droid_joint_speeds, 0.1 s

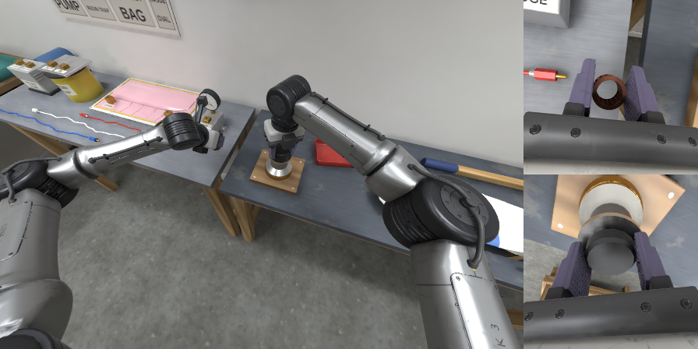R joints 90 -2 -83 64 87 -95 -151, 577 97 125, 2 1 -100, 60 -80 0, 49. L joints 65 62 -67 114 50 -70 -127, 576 327 82, 63 0 -77, 0 -100 0, 33. Torso joints 222. Base. Head 21 57. Camera 226 25 538, 50 19 -84, 36 -93 0

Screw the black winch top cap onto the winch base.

[0.00, -0.06, 0.00, -0.10, -0.01, 0.01, -0.04, 0.59, 0.00, 0.01, 0.00, -0.01, 0.01, 0.01, -0.02, 1.00, 0.000, 0.000, 0.000, 0.00, 0.00, 0.00]
